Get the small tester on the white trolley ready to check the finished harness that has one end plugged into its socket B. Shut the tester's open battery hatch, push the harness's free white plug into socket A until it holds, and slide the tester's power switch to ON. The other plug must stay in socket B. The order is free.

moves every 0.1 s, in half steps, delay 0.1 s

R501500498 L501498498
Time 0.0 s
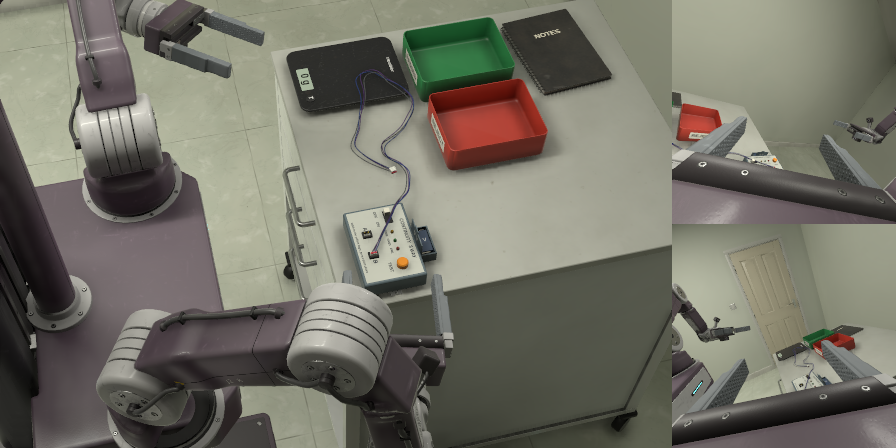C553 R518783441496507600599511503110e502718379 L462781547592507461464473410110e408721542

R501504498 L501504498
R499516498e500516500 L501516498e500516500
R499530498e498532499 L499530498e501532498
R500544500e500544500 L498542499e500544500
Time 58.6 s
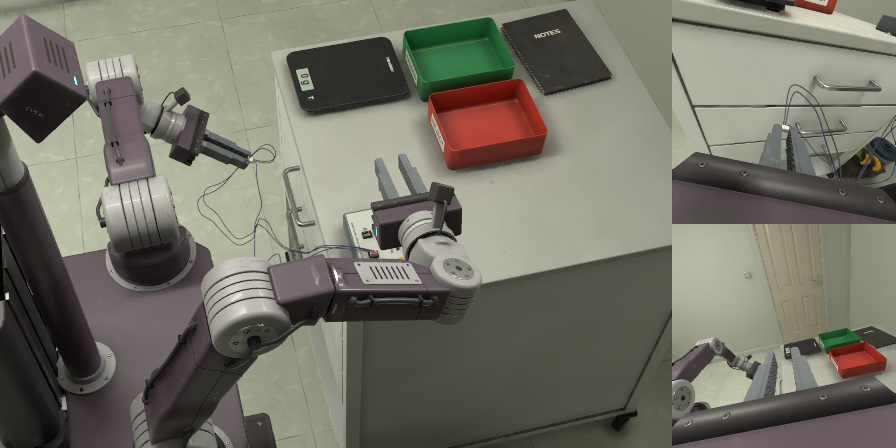C553 R518772483476524594597500524023e475740402 L452890585586550491490500401010e403805554

R501458498e500458500 L501458498e500460500
R501456498e500458500 L500456500e500458500
R501458498e500458500 L500456500e500458500
R499460498e500458500 L501458498e500460500
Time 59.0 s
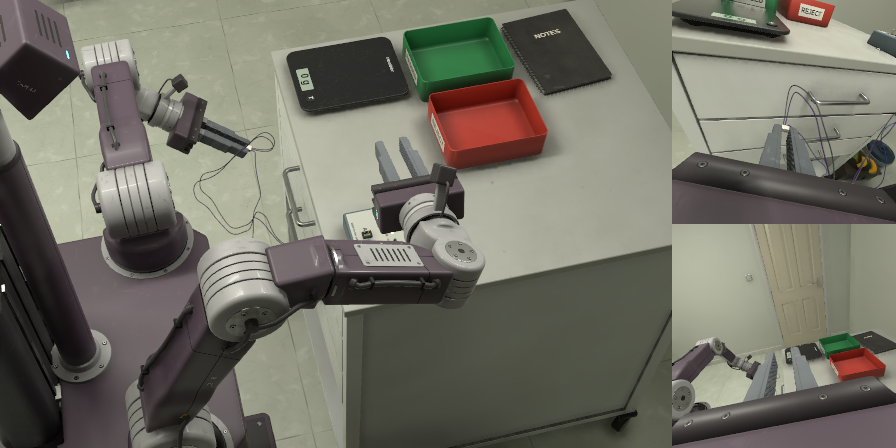C553 R518761483476524594597500524023e475729402 L452880585586550491490500401010e403794554

R501466498e502460501 L499466498e500468500
R501476498e504468501 L499476498e500478500
hold
hold
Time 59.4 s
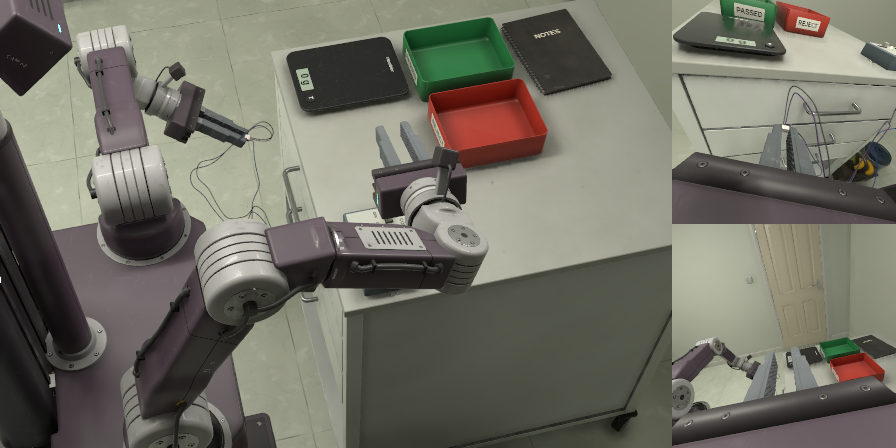C553 R518756483476524594597500524023e475723402 L451874585586550491490500401010e403789554

hold
hold
hold
hold
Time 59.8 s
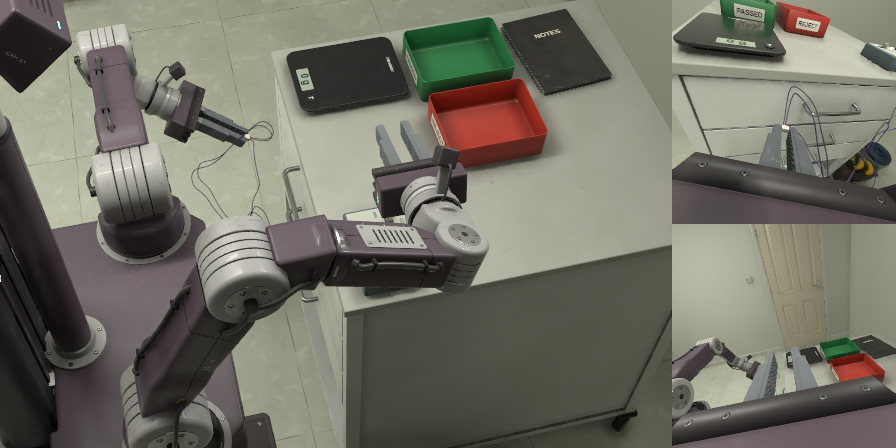C553 R518756483476524594597500524023e475722402 L452874585586550491490500401010e403789554

hold
hold
hold
hold
L502492494501504498500
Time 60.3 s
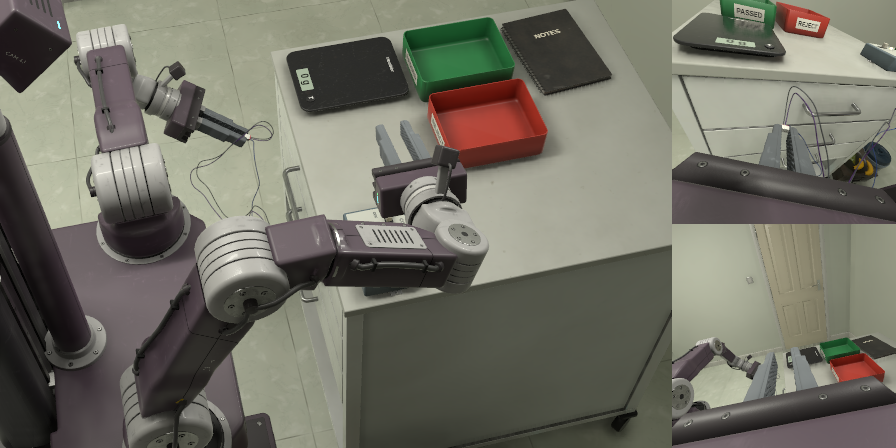C553 R518756483476524594597500524023e475722402 L452874585586550491490500401010e403789554

L505484489501508496500
L510476482504514495500
L512466474504518493500
L514456467504524489500
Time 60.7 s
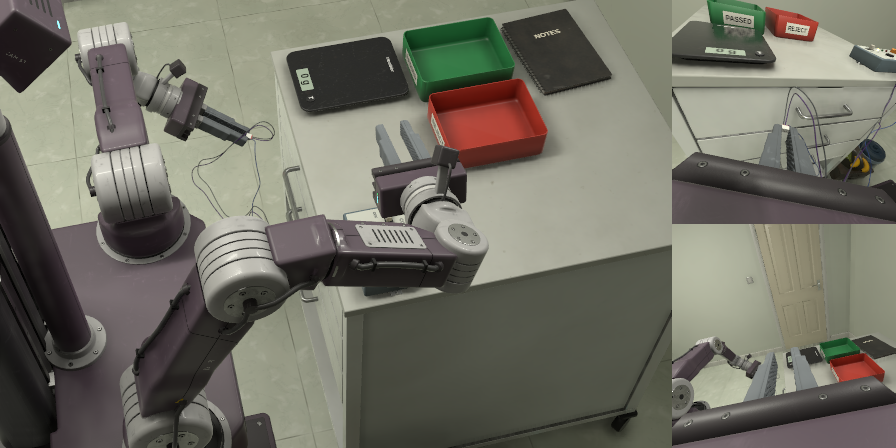C553 R518756483476524594597500524023e475722402 L453871582587548486483502402010e404788554

L516448461505530485500
L517444457505532483500
L518442455507534483500
L519442453507534483500
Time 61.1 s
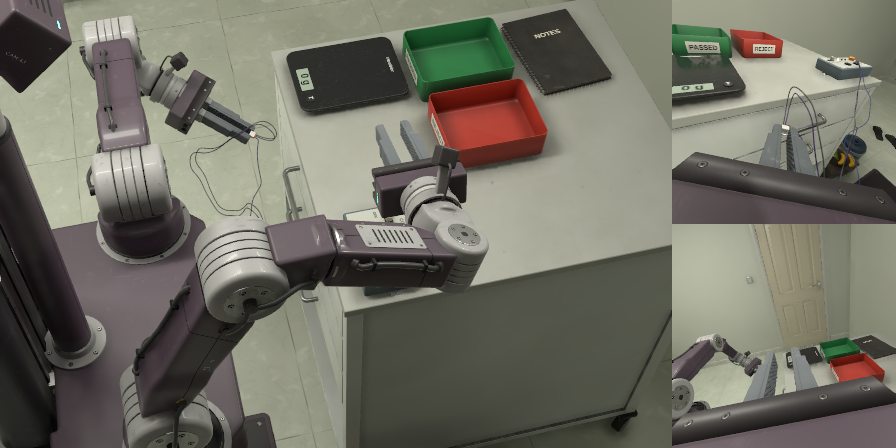C553 R518756483476524594597500524023e475722402 L457858573586539467460510409010e407784555

L518444455507532483500
L517448459510530480500
L516452461513528479500
L516458463515524478500
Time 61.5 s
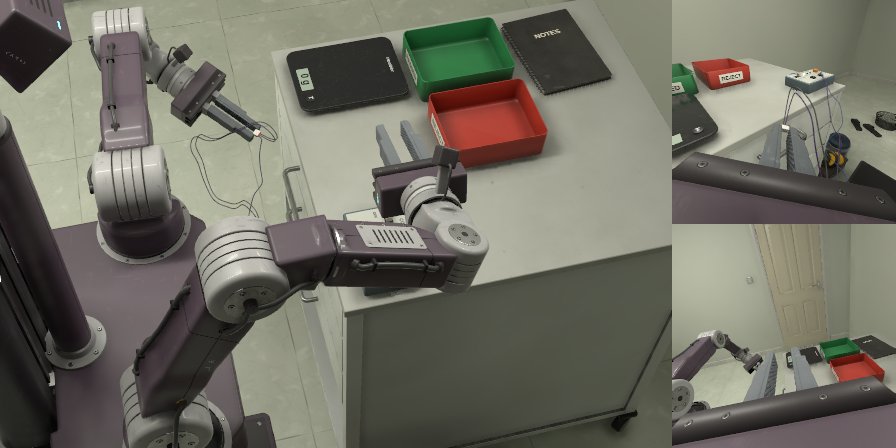C553 R518756483476524594597500524023e475722402 L460848564582531451444524421010e412779555

L517462465518522476500
L516468469520520475500
L515470471520518475500
L515472471520516475500
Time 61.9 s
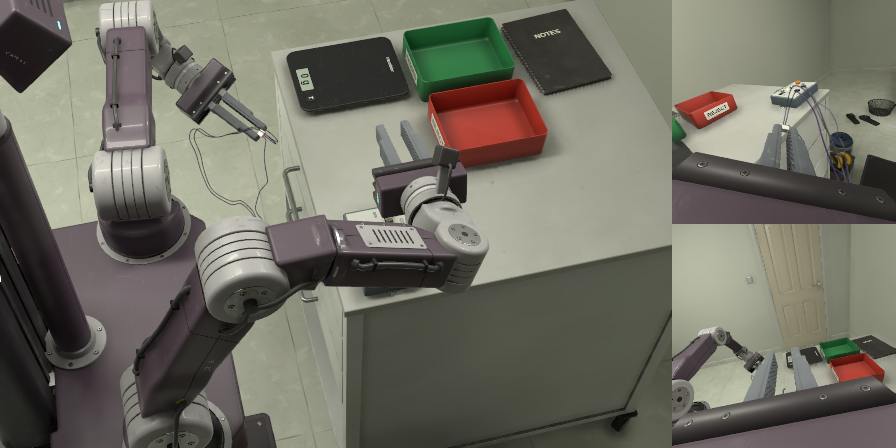C553 R518756483476524594597500524023e475722402 L464841558579524443439545435010e415776555

L515472471523516474500
L515472471523516474500
L515472471523516474500
L515472471520516475500
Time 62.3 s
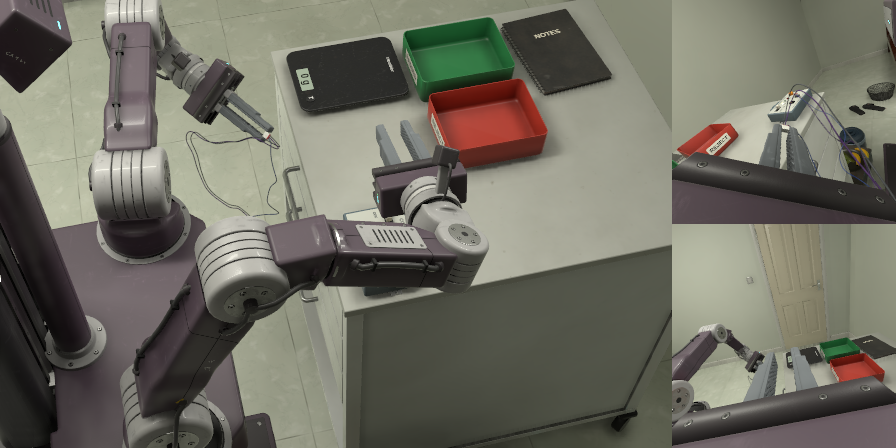C553 R518756483476524594597500524023e475722402 L467836553576520439442564449010e418773555

L515472471520516475500
L515472471523516474500
L515472471523516474500
L515472471523516474500
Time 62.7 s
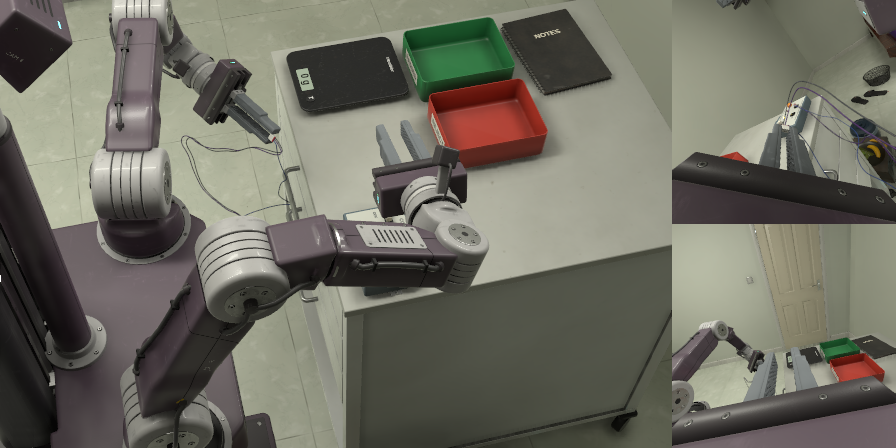C553 R518756484476524594597500524023e475722402 L470831547573516433451581467010e421769554

L513474473521516473500
R497504497502500501500 L513474473521514473500
R494512498503498503500 L513476473521514473500
R490524499503498505500 L513478473521512473500
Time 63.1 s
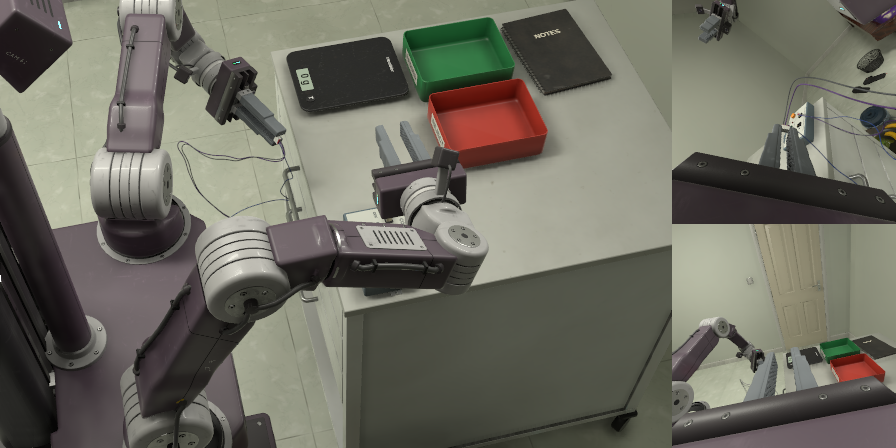C553 R518756484476523594597500524023e475722402 L474825542568514428466593486010e425765553

R487534500505498506500 L513480473519512472500
R484542504506498508500 L512482474520510470500
R482548505508496509500 L511484476520508469500
R482550505508496509500 L511486476518508468500
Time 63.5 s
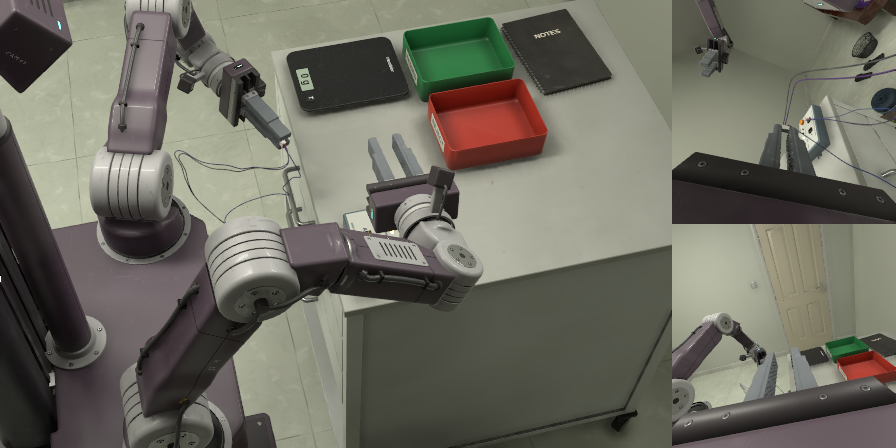C553 R515764485474518595596504526023e477724403 L476822536565511424486599503010e429762552

R480552502508496509500 L512486474518508468500
R480552502507496511500 L512488474518508468500
R480550502507494511500 L510488476518508468500
R482550505508494509500 L510486476518508468500
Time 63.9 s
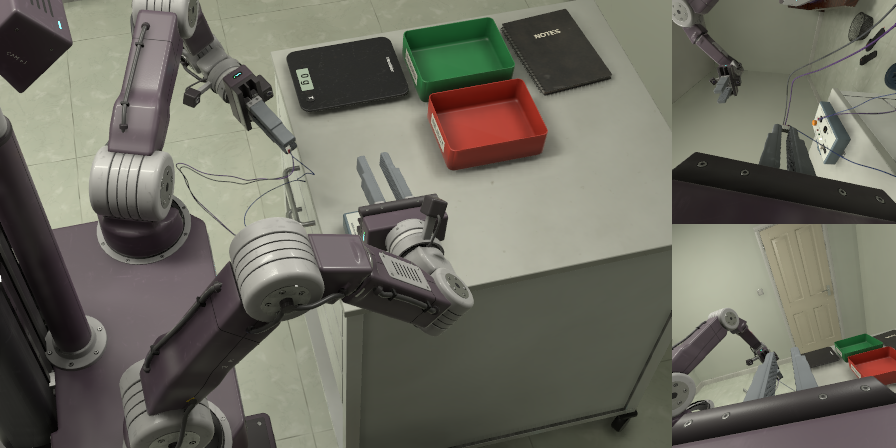C553 R511776486470511595595509529023e484727406 L479819531562506422511598516010e432761551

R480552504508496509500 L510486476518506468500
R480552502508496509500 L510486474518508468500
R480550502508496509500 L510488474518508468500
R482550503508496509500 L510488476518508468500
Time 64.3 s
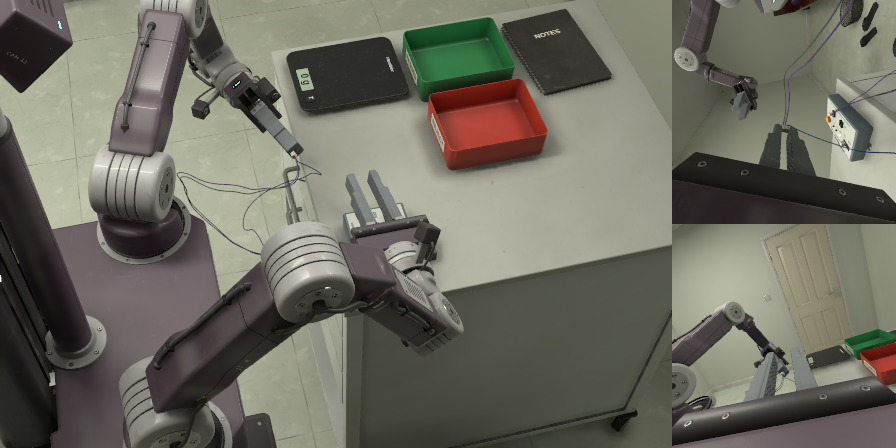C553 R507787487466503594593514533023e492734409 L481817526559502419535590528010e435760550

R480550502507496511500 L510488476518508470500
R480550504507496511500 L510486476518508470500
R480550504508496509500 L508486475518506468500
R482548503508496509500 L508488475519506466500
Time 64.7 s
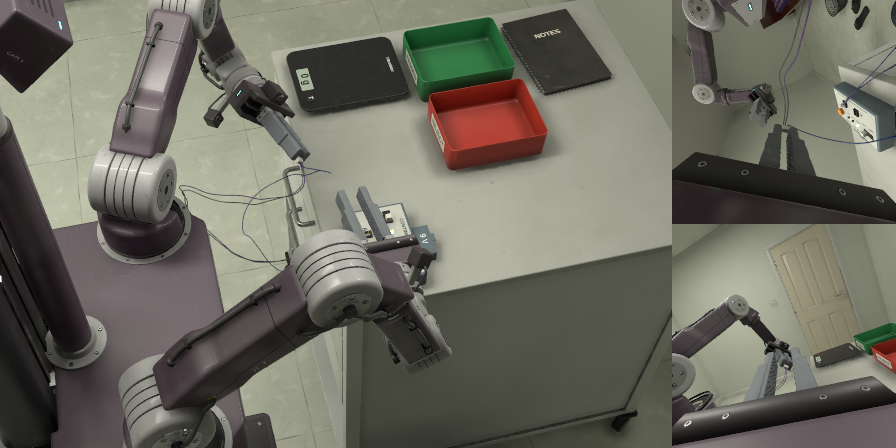C553 R503798489464494593591518537023e500744414 L484814522554500416556575536010e439759549

R482546505508496509500 L510488474518508468500
R482544505508496509500 L510488474518508468500
R482544505505496510500 L510488476518508468500
R482542505507496511500 L507488477518508470500
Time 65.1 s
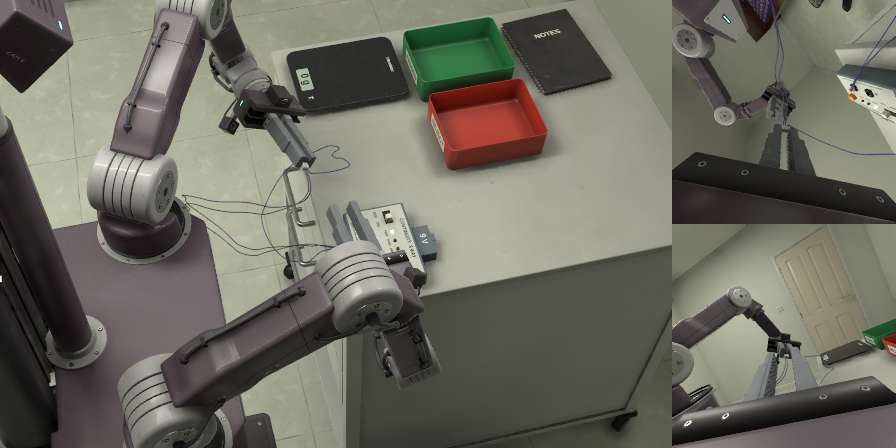C553 R499809490461486591588523541023e507759420 L486812516549499413575550542010e444756546

R481540507508496509500 L507488477515506471500
R486536506506496506500 L506490479514506475500
R488530505505498506500 L505492483510504480500
R489522503505498506500 L504494489509504486500
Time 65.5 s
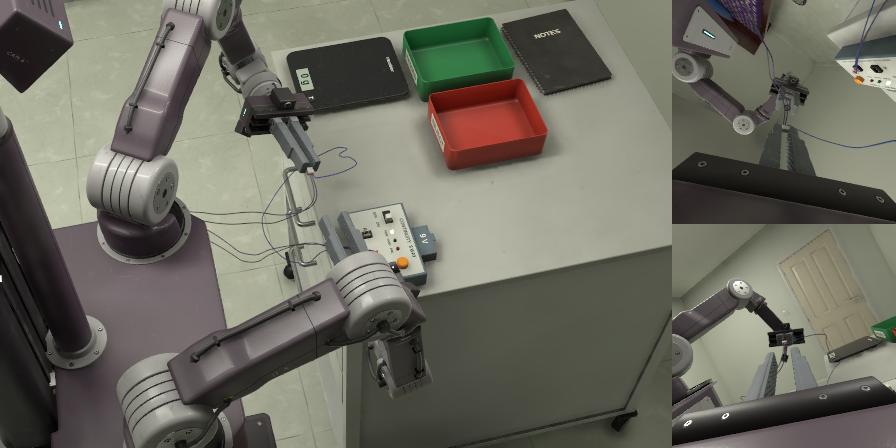C553 R497816492460479589586525545023e509768423 L488810512545500411584533543010e446755545

R492512500 L500496492505502489500
R496506499
L499498496
hold
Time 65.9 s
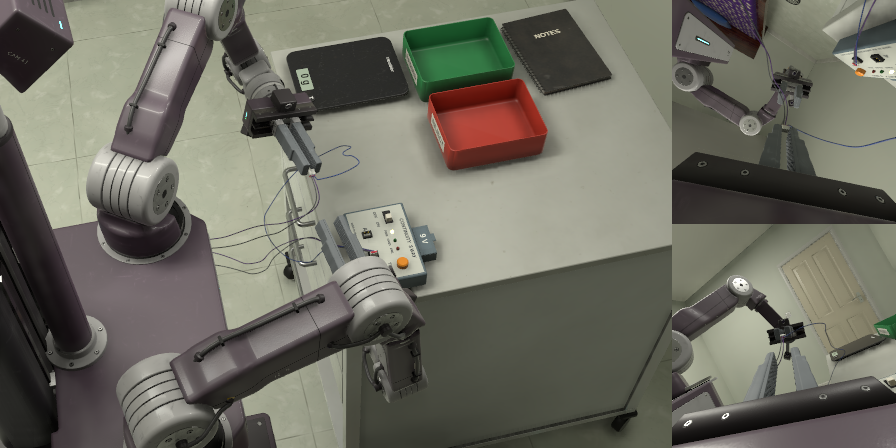C553 R495819492459477588585526546023e510773425 L488810511544500410587526543010e447754544

hold
hold
hold
hold
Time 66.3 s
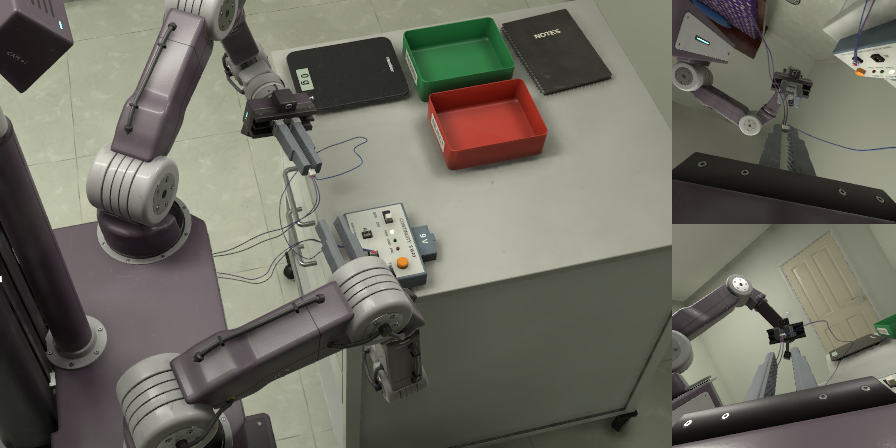C553 R496819492459477589585526546023e510773425 L489810511544500410587526543010e447754544

R499498496 L497498497
hold
hold
hold
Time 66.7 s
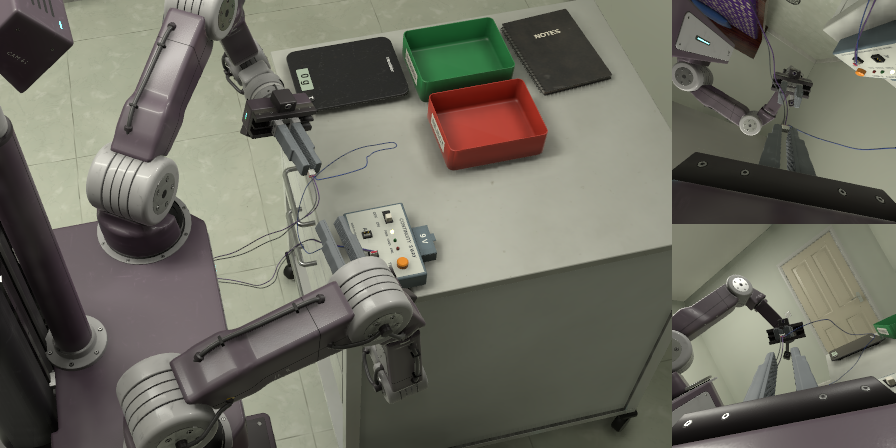C553 R496819492459477589585526546023e510773425 L488810511544500410587526543010e447754544

hold
hold
hold
hold
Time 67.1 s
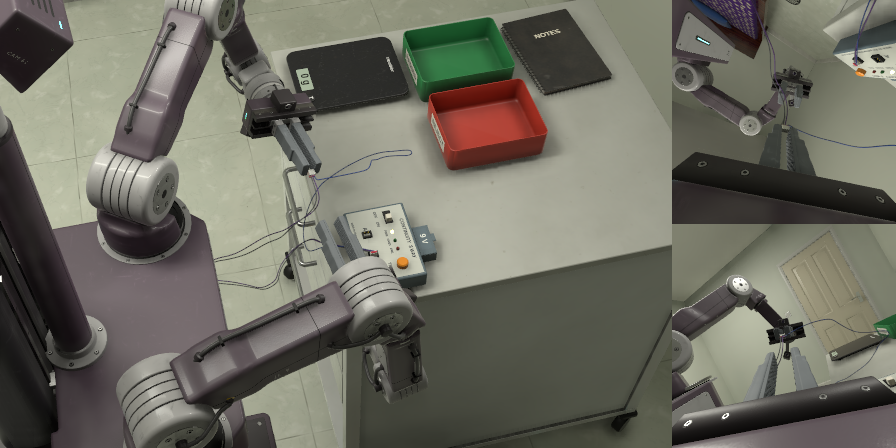C553 R496819492459477589585526546023e510773425 L488810511544500410587526543010e447754544

hold
hold
R498494501496498499527
R496492505491496495500
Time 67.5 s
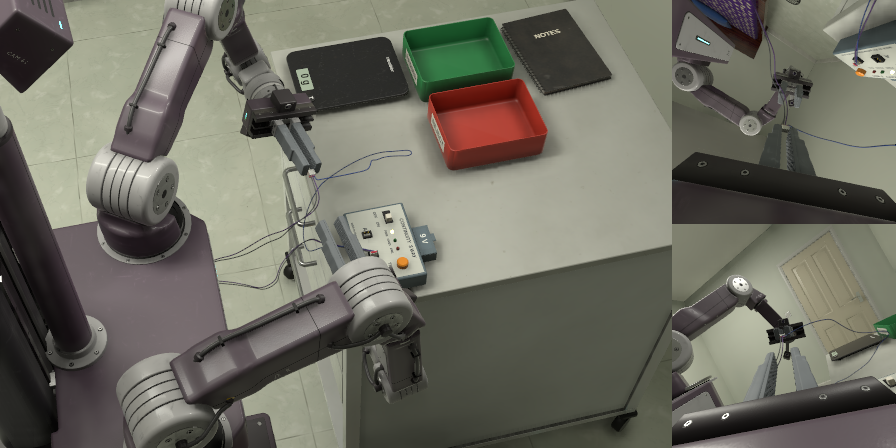C553 R496819492459478589585527546023e510773425 L488810511544500410587526543010e447754544

R495486511484496491500
R493482515477494487500
R493480517471490485500
R495478517469490484500
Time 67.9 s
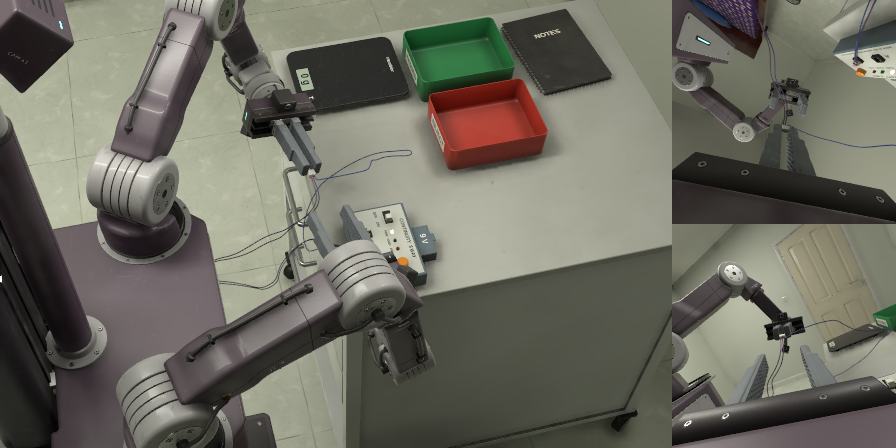C553 R495816495455493589585527546050e507763424 L488810511544500410587526542010e447754544

R497478518469490484500 L499498498502500501500
R495478515472490483500
R495478515472490483500
R495478515470492482500
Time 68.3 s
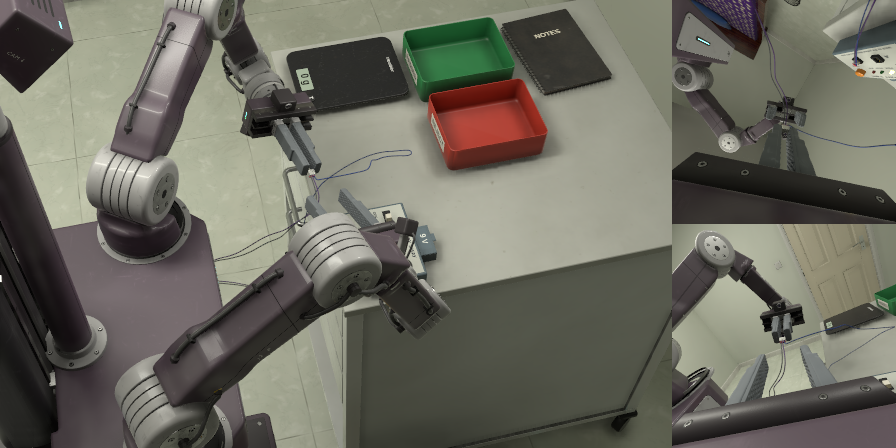C553 R494812499448518584584527546050e499749424 L488810511544500410587526543010e447754544

R495476515469492484500
R495476515469490484500
R496476513472490483500
R498478514472490483500
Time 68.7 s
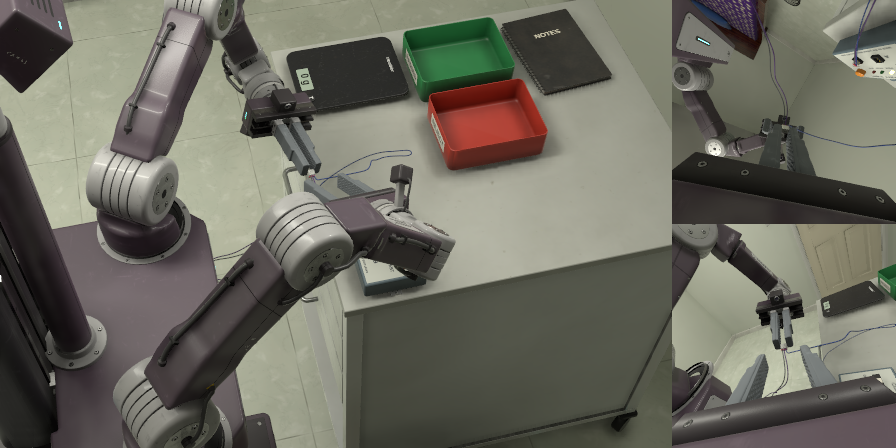C553 R493808503446542573584527546050e490739424 L488810511544500410587526543010e447754544

R498478514471492485500
R496478511475492486500
R498482508481494488500
R499488504488498492500
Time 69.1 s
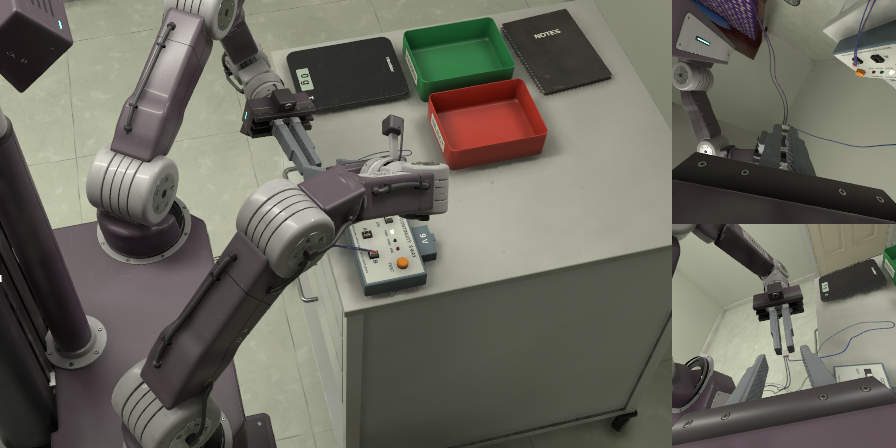C553 R493803506448561560584527546050e485736426 L488810511544500410587526543010e447754544

R500494500495500496500
R499498498498500499500
hold
hold
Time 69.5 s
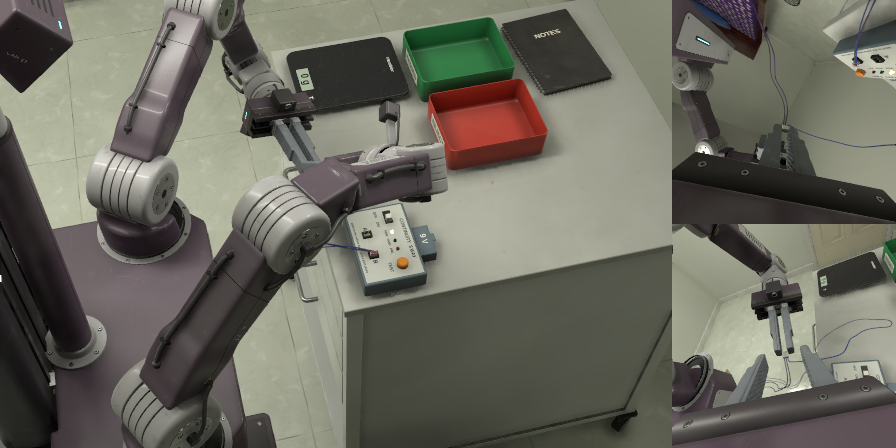C553 R493802507449565556585527545050e484736428 L488810511544500410587526543010e447753544

hold
R499500496506502502488
R500504494511502505500
R500510487518504510500
R498514485523506513500
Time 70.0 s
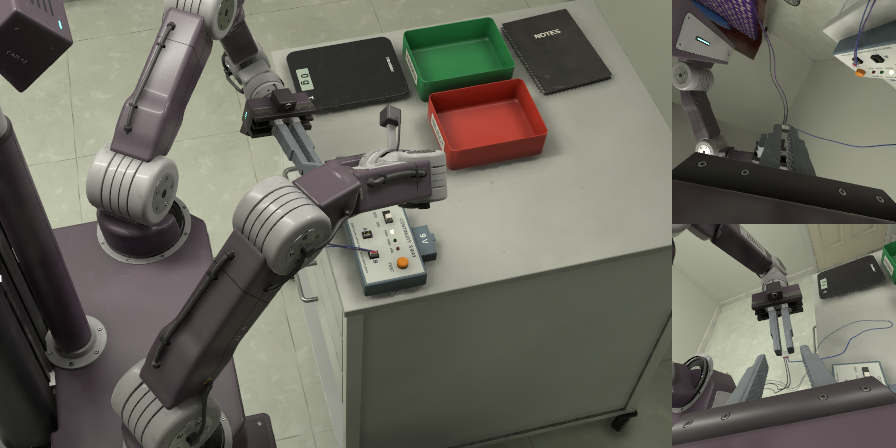C553 R493803506449562559585527546048e484736427 L488810511544500410587526543010e447753544

R500516481529510515500
R500516481531510516500
R501516482531510516500
R501516482530508518500
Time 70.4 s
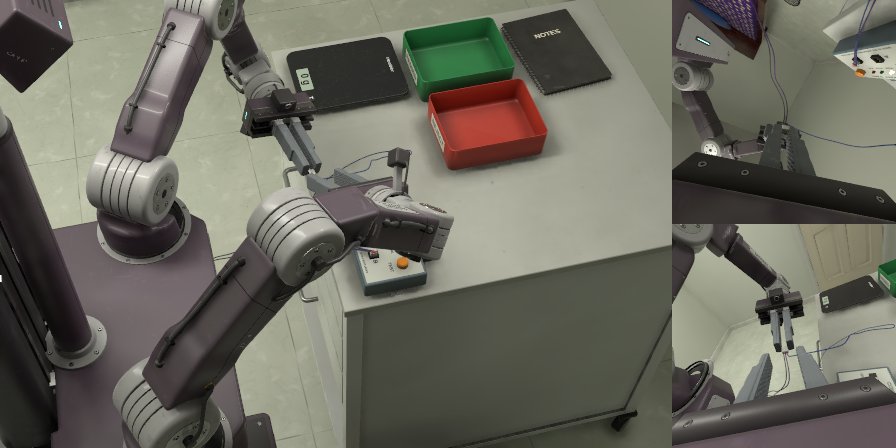C553 R493807503447540575585527546038e490739424 L488810511544500410587526543010e447753544

R498516485530508518500
R497514491531510516500
R493512496529510515500
R492512500531510516500
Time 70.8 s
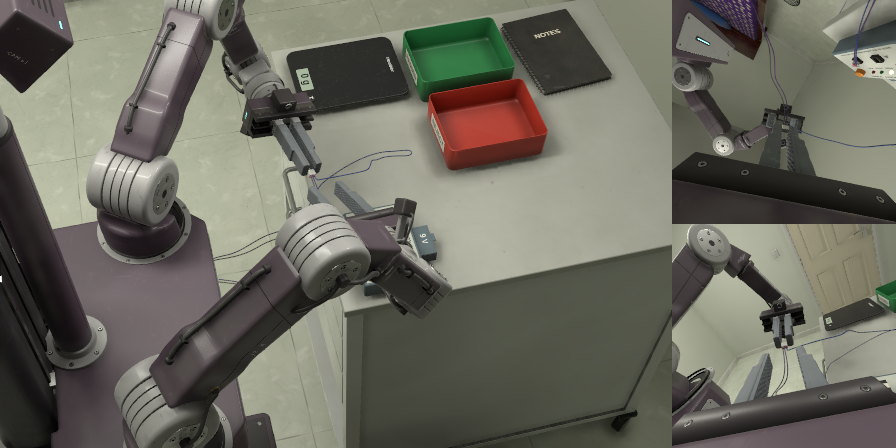C553 R493810501449519584585527546038e496745424 L488810511544500410587526543010e447753544

R491512501530510518500
R491512501530508518500
R491510503529508515500
R493510504527508515500
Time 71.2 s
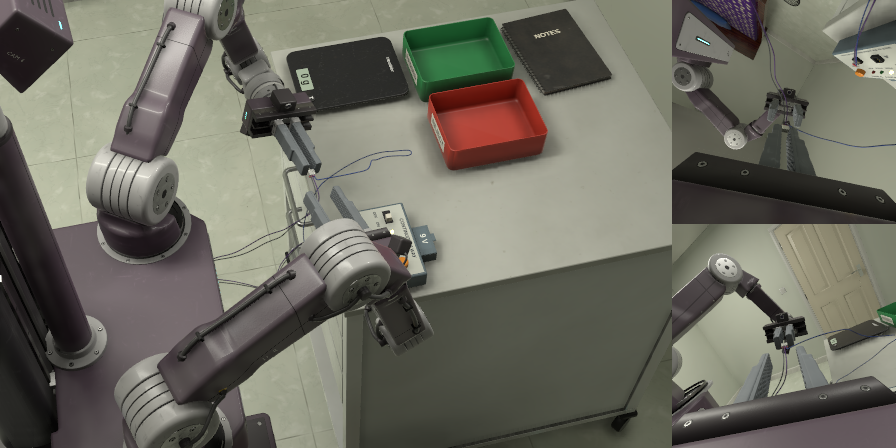C553 R492813501454494589585527546038e503758428 L488810511544500410587526543010e447753544

R492506506520506510500
R489504509513504506500
R490500514
R490500514
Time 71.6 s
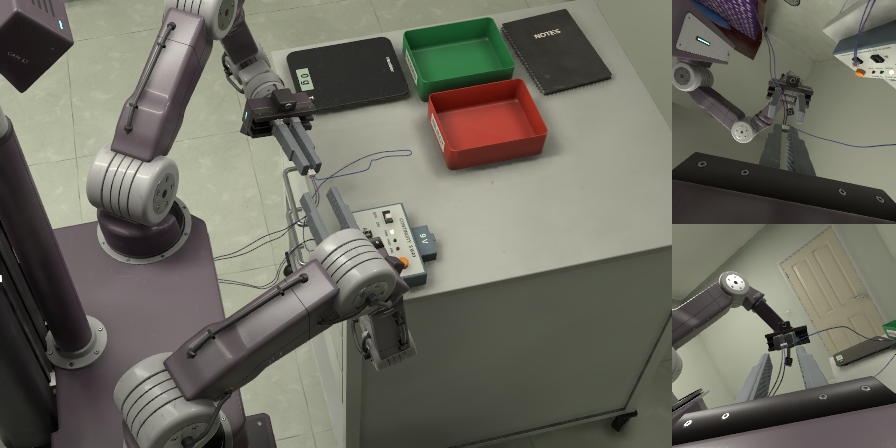C553 R490815503459478588585527546038e504769433 L488810511544500410587526543010e447753544

R493498510
R494498506
hold
hold
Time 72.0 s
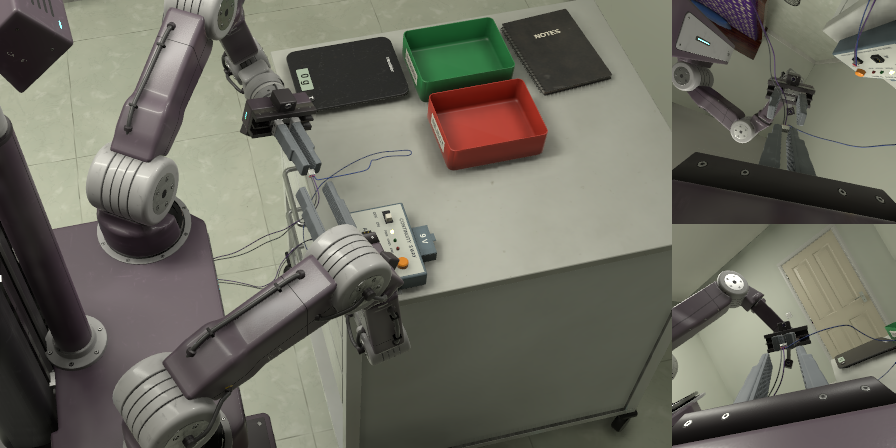C553 R489815506459477588585527546038e503769435 L488810511544500410587526543010e447753544

hold
R498498501502500501496
R496498505
R495498509
R494496513500500500496
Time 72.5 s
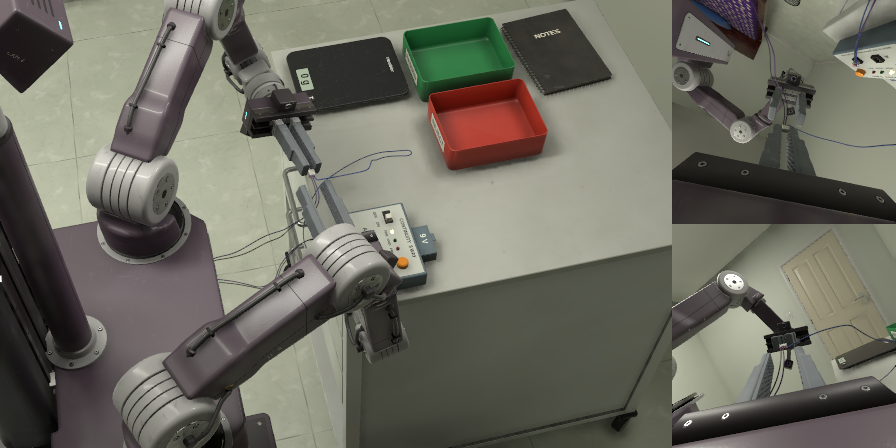C553 R489815507459476588585527546034e502770436 L488810511544500410587526543010e447753544

R492496512
R493496508
R496496505
R497496503
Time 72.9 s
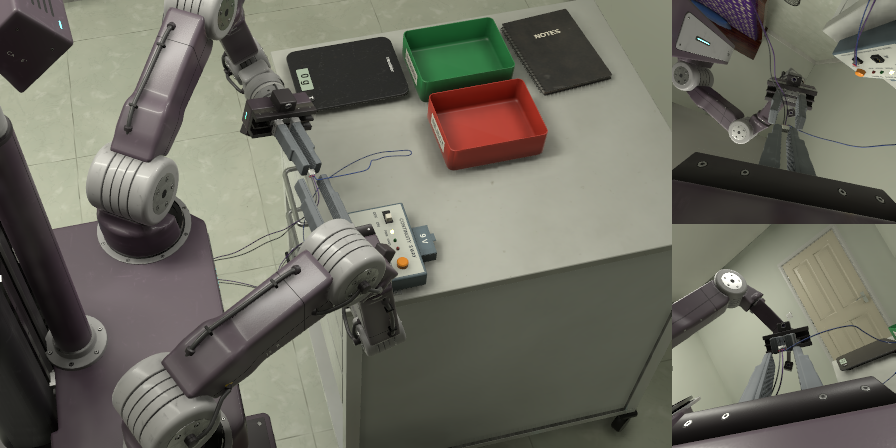C553 R487814510459476588584527546030e501770438 L488810511544500410587526543010e447753544

hold
hold
hold
R499496498500502500496
R498496499500500500492
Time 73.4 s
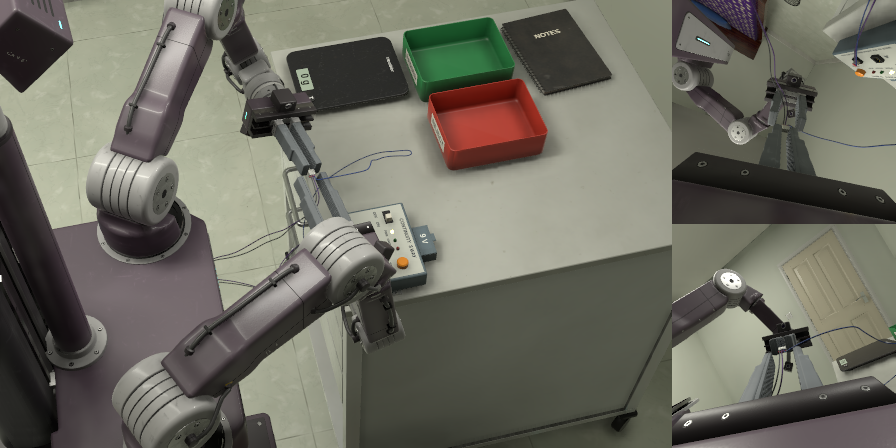C553 R487814510459476588585527546030e500770438 L488810511544500410587526543010e447753544

R498496499500500500500
hold
hold
hold
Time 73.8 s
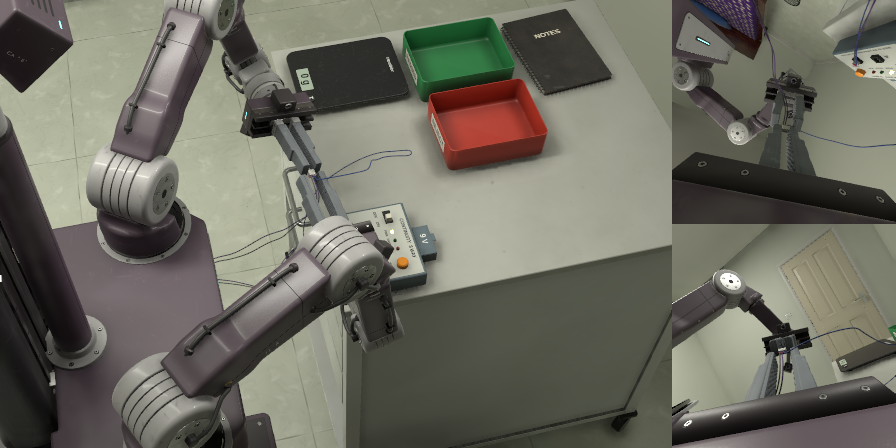C553 R487814511460476589585527546022e500769438 L488810511544500410587526543010e447753544

R499498498500500500497
R499498498500500500496
hold
R499498498500500500497
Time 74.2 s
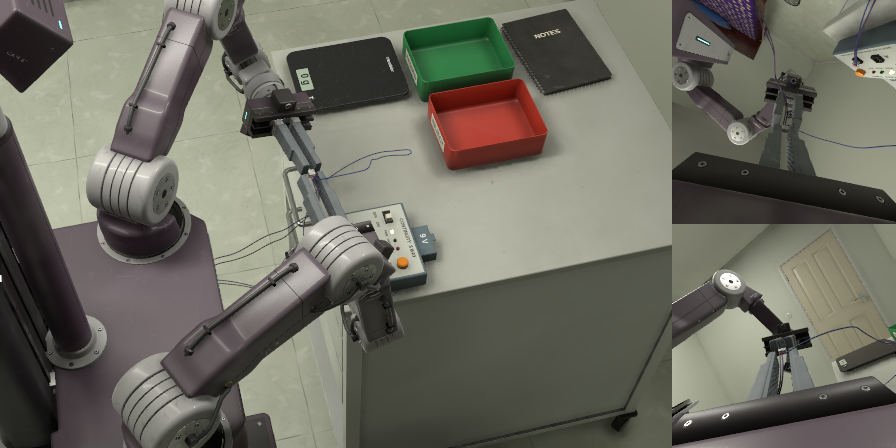C553 R487814511460476589585527546018e500769438 L488810511544500410587526543010e447753544

hold
R497498497500500500497
hold
R499500498500500500497
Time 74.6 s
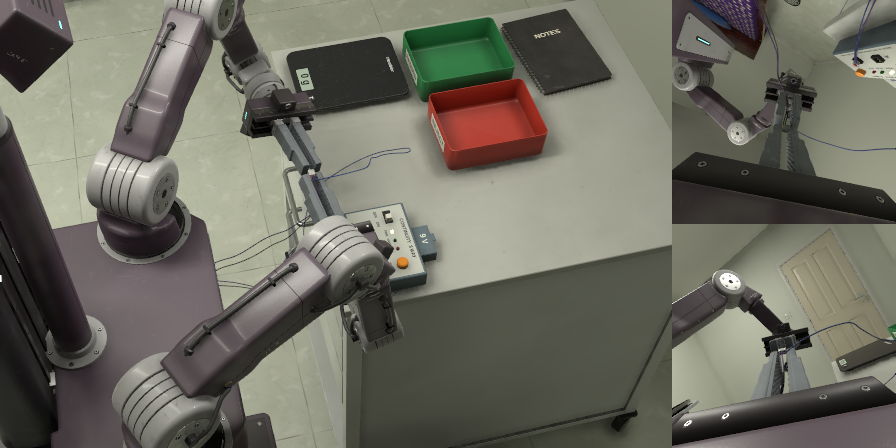C553 R487814510460477589585527545012e500769438 L488810511544500410587526543010e447754544

hold
R499498498
hold
hold
R499498498500500500496
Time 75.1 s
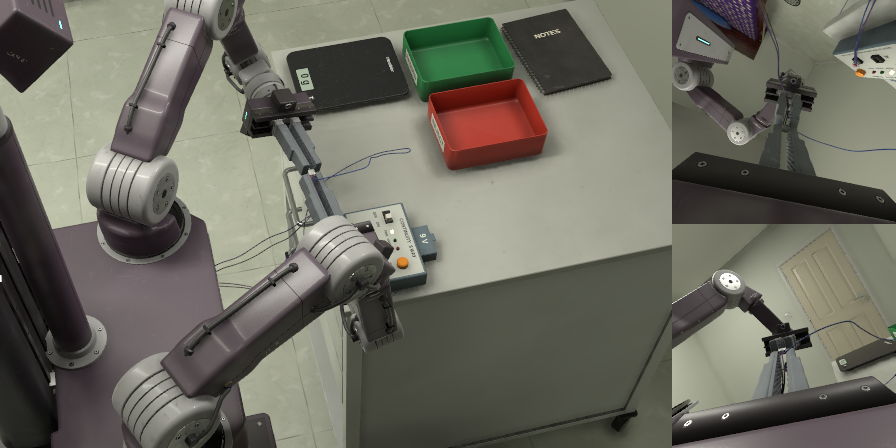C553 R487814510460477589585527545010e500769438 L488810511544500410587526543010e447754544

R499498498500500500509
hold
R499498498501500498509
hold
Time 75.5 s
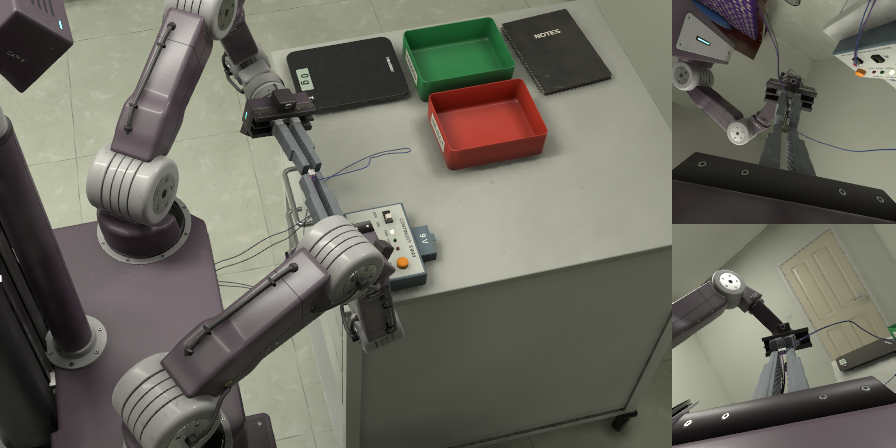C553 R487814510460477589585527545011e500769438 L488810511544500410587526543010e447754544

hold
R499498498502500501510
R499498498502500501505
R499498498500500500500 L499498498
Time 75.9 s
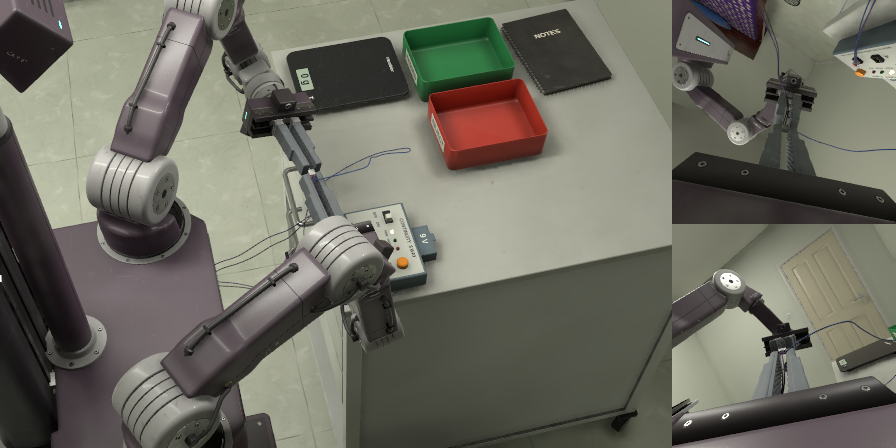C553 R487814510460476589585527546016e500769438 L488810511544500410587526543010e447753544

hold
hold
hold
R499500498
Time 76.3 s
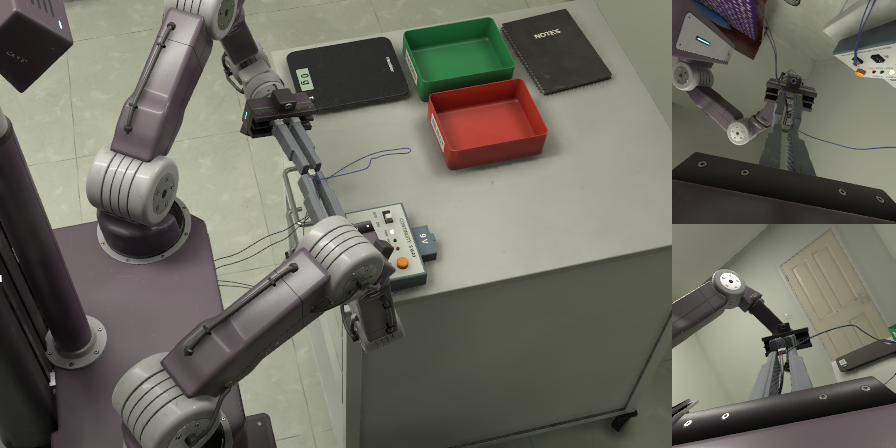C553 R487814510460477589585527545016e500769438 L488810511544500410587526543010e447753544

R499500496
hold
hold
hold
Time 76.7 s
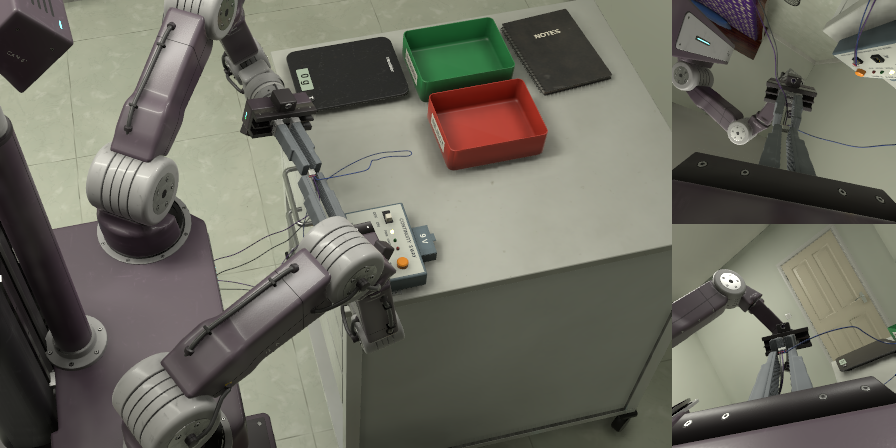C553 R487814510460477589585527546016e500769438 L488810511544500410587526543010e447753544

hold
hold
hold
hold
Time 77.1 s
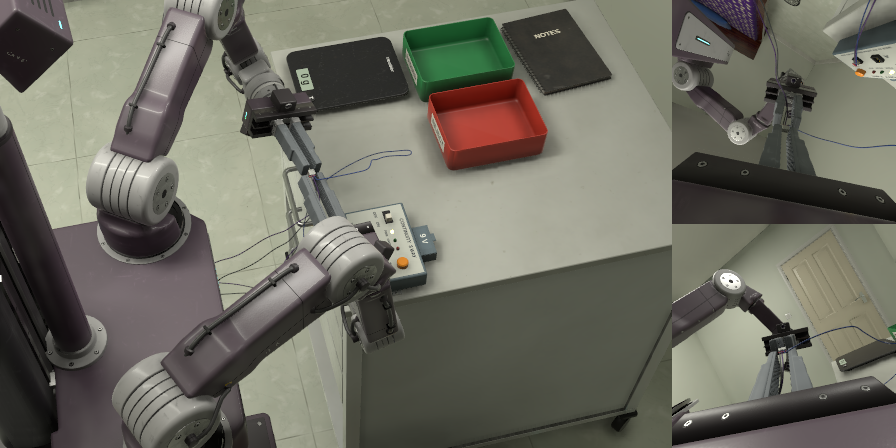C553 R487814510460477589585527546016e500769438 L488810511544500410587526543010e447753544

hold
hold
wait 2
R499498498500500500497
hold
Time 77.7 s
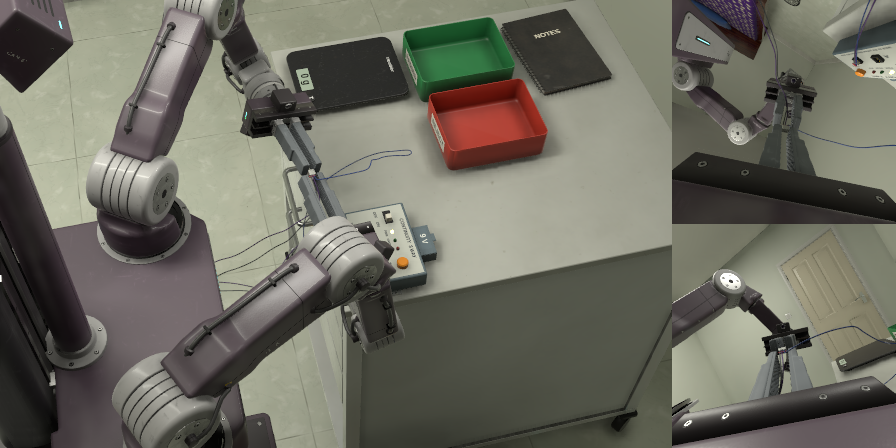C553 R487814510460477589585527545016e500769438 L488810511544500410587526543010e447753544

R497498497500500500496
hold
R499498498500500500497
hold
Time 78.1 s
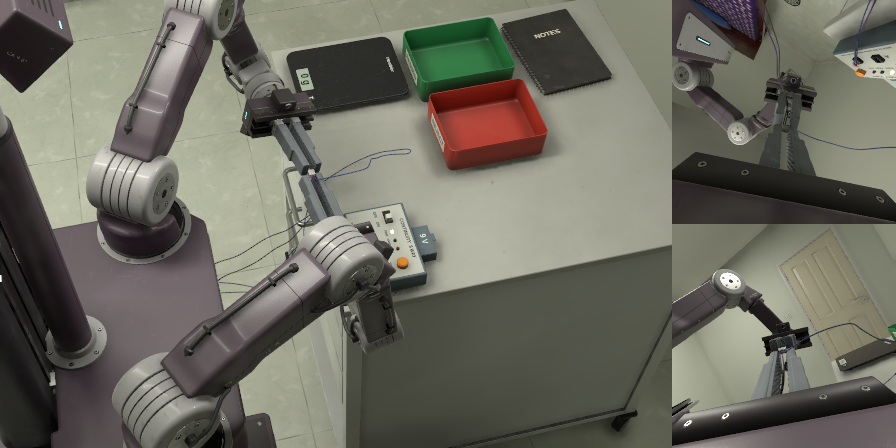C553 R487814510460477589585527545011e500769438 L488810511544500410587526543010e447753544

hold
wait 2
R499498498500500500496
R499498498500500500509
hold
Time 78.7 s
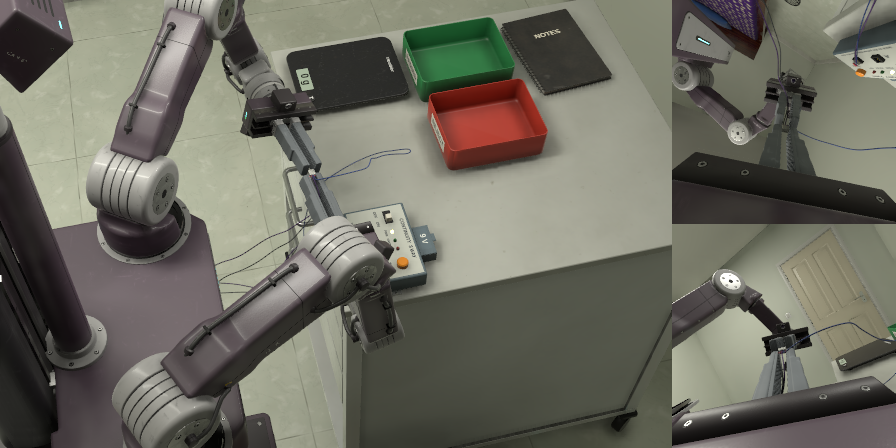C553 R487814510460477589585527546010e500769438 L488810511544500410587526543010e447753544

hold
hold
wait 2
R499498498502500501490
hold
